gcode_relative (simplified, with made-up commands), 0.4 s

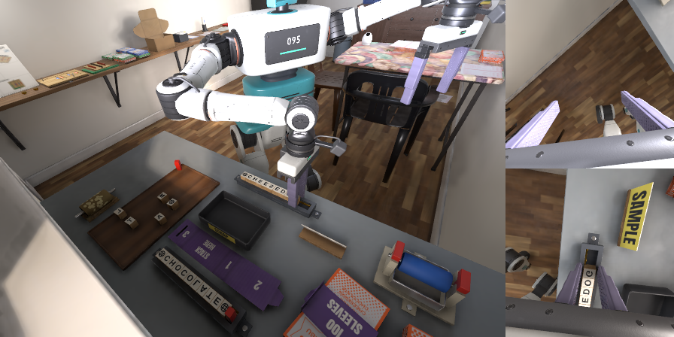R 512 -191 36, 0 0 -100, 51 -86 0, 32. L 482 229 228, 0 0 -100, 0 -100 0, 128. Camera 873 -435 526, -71 25 -66, 39 92 -8

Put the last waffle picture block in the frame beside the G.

T1 G91 G1 X-2.9 Y-6.3 Z19.3 A0.1 B0.0 C-3.2 S31.8
T2 G91 G1 X0.0 Y0.1 Z0.0
